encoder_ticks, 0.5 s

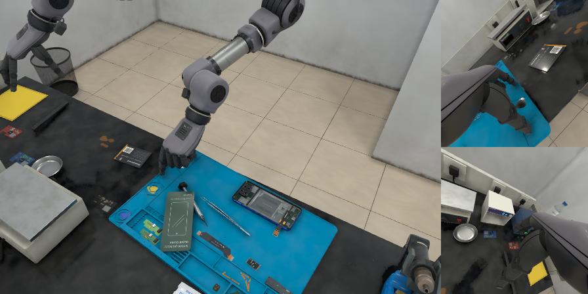R joints 19 -10 87 160 70 -167, 591 -101 198, 0 -2 -100, 98 -22 1, 96, tips 15 -12 123, 26 105 124, 5 106 125, -16 106 122, -40 102 103. L joints -13 -9 87 -15 -37 10, 388 221 15, 0 0 -100, -100 -10 0, 59, tips 16 4 126, 25 -98 126, 5 -44 74, -11 -40 65, -27 -38 59. Torso joints 634. Base. Camera 696 785 694, -45 -56 -70, -78 63 0
2263,1929,3040,3873,2843,149,96,15,-12,123,26,105,124,5,106,125,-16,106,122,-40,102,103,1896,1947,3039,1876,1627,2159,59,16,4,126,25,-98,126,5,-44,74,-11,-40,65,-27,-38,59,634,0,0,2048

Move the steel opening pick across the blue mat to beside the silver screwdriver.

2263,1929,3039,3873,2843,149,96,15,-12,123,26,105,124,5,106,125,-16,106,122,-40,102,103,1818,1978,3259,1951,1488,2099,70,15,12,123,26,-104,125,5,-44,74,-11,-40,65,-27,-38,59,634,0,0,2048
